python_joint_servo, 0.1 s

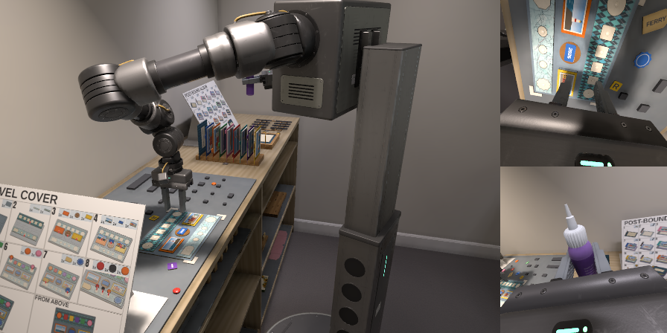R joints 42 72 -71 123 13 -13 -115, 555 -280 1214, 81 57 -14, 57 -82 0, 32. L joints 70 49 -108 115 -64 -25 81, 378 319 934, 0 0 -100, 94 33 0, 40. Torso joints 931. Base. Camera -383 982 1467, 54 -75 -38, -81 -59 0
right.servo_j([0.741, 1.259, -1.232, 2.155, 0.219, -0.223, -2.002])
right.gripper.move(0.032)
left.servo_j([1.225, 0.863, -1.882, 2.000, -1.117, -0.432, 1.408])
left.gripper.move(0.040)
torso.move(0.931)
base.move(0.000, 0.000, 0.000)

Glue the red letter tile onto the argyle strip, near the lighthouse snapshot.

right.servo_j([0.740, 1.258, -1.232, 2.152, 0.220, -0.220, -2.001])
right.gripper.move(0.000)
left.servo_j([1.253, 0.963, -1.882, 1.876, -1.063, -0.333, 1.174])
left.gripper.move(0.037)
